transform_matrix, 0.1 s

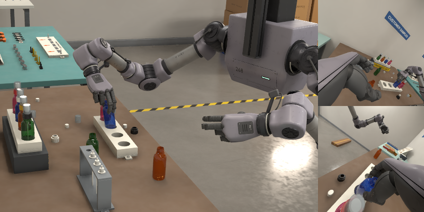R 478 -355 106, -10 15 -98, 18 98 13, 34, tips 15 21 124, 23 70 125, 5 69 125, -12 43 56, -28 40 50. L 502 203 251, -26 -90 -34, -96 27 0, 62, tips 15 -9 125, 24 -85 125, 5 -86 125, -11 -40 66, -27 -37 60. Base. Camera 1552 1077 787, -64 -69 -35, -74 67 5
right matrix: -0.979 0.175 -0.102 0.478 0.159 0.976 0.149 -0.355 0.126 0.129 -0.984 0.106; gripper: 0.034; thumb: 0.015 0.021 0.124; index: 0.023 0.070 0.125; middle: 0.005 0.069 0.125; ring: -0.012 0.043 0.056; little: -0.028 0.040 0.050
left matrix: -0.091 -0.962 -0.259 0.502 -0.328 0.274 -0.904 0.203 0.940 0.003 -0.340 0.251; gripper: 0.062; thumb: 0.015 -0.009 0.125; index: 0.024 -0.085 0.125; middle: 0.005 -0.086 0.125; ring: -0.011 -0.040 0.066; little: -0.027 -0.037 0.060
base: 0.000 0.000 0.000

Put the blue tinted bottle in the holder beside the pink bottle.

right matrix: -0.983 0.174 -0.056 0.474 0.171 0.984 0.054 -0.346 0.065 0.044 -0.997 0.102; gripper: 0.019; thumb: 0.017 0.035 0.121; index: 0.022 0.061 0.123; middle: 0.005 0.064 0.123
left matrix: -0.090 -0.962 -0.259 0.501 -0.328 0.274 -0.904 0.203 0.940 0.003 -0.340 0.251; middle: 0.005 -0.085 0.125; little: -0.027 -0.037 0.059
